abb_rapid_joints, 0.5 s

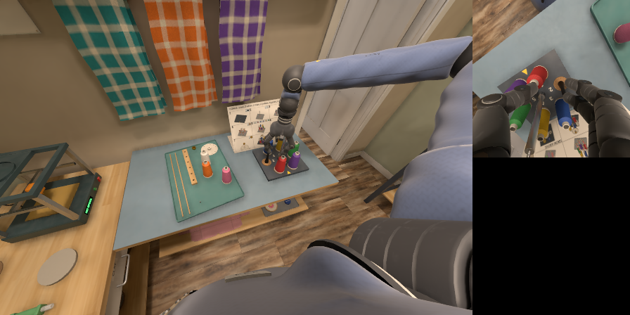R joints 116 62 -125 120 -74 4 91, 627 -420 186, 0 0 -100, 59 81 0, 48, tips 0 -36 176, 15 34 178, -15 34 178. Torso joints 778. Base. Camera 130 -34 764, 65 -21 -73, -31 -95 0
MoveAbsJ [116.0,61.6,-125.1,119.6,-74.0,4.1,91.1], vmax, fine, tool0;
g_MoveTo 48.2;
Set_thumb [0.0,-36.4,176.3];
Set_index [15.2,34.4,178.4];
Set_middle [-15.2,34.3,177.9];
Set_torso [778.4];
Set_base [0.0,0.0,0.0];

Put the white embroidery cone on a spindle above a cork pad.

MoveAbsJ [112.0,48.1,-121.4,115.0,-71.1,6.8,100.3], vmax, fine, tool0;
g_MoveTo 51.7;
Set_thumb [0.0,-38.3,176.3];
Set_index [15.2,36.6,178.3];
Set_middle [-15.2,36.4,177.9];
Set_base [-0.1,0.0,0.0];
